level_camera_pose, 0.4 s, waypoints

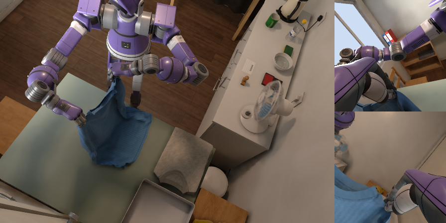R -182 1154 433, 39 90 -19, 81 -44 -39, 0, tips 14 39 125, 22 49 125, 6 50 127, -12 47 122. L -64 1154 670, -31 95 0, 95 31 0, 0, tips 16 -40 125, 21 -51 126, 5 -51 126, -13 -47 122. Base. Camera 2426, 15 91 40, 99 -16 0
R454789358539590481581456461000t500500500i500500500m500500500r500500500 L484788418469595500595531500000t500500500i500500500m500500500r500500500 B500500500

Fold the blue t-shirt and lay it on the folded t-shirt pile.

R450793360538590481581457461000t505538480i497480490m499487493r500501500 L480793419470595500595530500000t504464480i498523488m499511494r500499500
